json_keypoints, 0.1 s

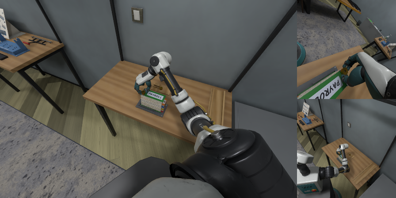R 494 -315 136, -1 -1 -100, 46 89 -1, 21, tips 15 29 125, 24 65 126, 7 64 125, -10 40 66, -21 39 60. Base. Head -34 49. Camera 75 -59 661, 52 -36 -77, -56 -83 1
{"arm": {"points": [494.8, -313.3, 256.0, 484.7, -332.9, 136.3, 503.3, -296.7, 135.7], "thumb": [15.2, 28.8, 124.5], "index": [24.2, 64.7, 125.8], "middle": [6.7, 64.2, 125.3], "ring": [-10.2, 40.1, 65.6], "little": [-21.4, 39.3, 59.7]}, "base": [0.0, 0.0, 0.000], "head": [-0.598, 0.849]}

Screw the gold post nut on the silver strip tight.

{"arm": {"points": [495.2, -314.1, 256.6, 488.5, -332.2, 136.7, 500.5, -296.5, 136.5], "thumb": [15.2, 32.6, 123.1], "index": [24.0, 62.6, 125.5], "middle": [6.7, 63.9, 124.7], "ring": [-10.4, 40.2, 64.9], "little": [-21.1, 39.1, 59.1]}, "base": [0.0, 0.1, 0.000], "head": [-0.597, 0.849]}
